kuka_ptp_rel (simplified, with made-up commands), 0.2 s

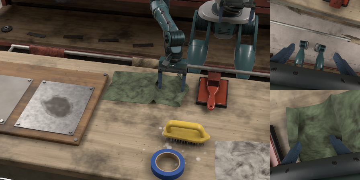R joints 87 18 -85 44 80 -78 26, 678 -197 875, 24 0 -97, 1 -100 0, 82. L joints 113 18 -86 91 -68 100 -104, 415 25 1058, 0 0 -100, 0 -100 0, 110. Torso joints 315. Camera 1872 -55 1902, -73 -18 -66, -22 98 -2

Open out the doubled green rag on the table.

R: PTP_REL {A1 -0.01, A2 -0.75, A3 0.08, A4 -0.22, A5 -0.21, A6 -0.10, A7 0.53}
R: GRIP(97.5)
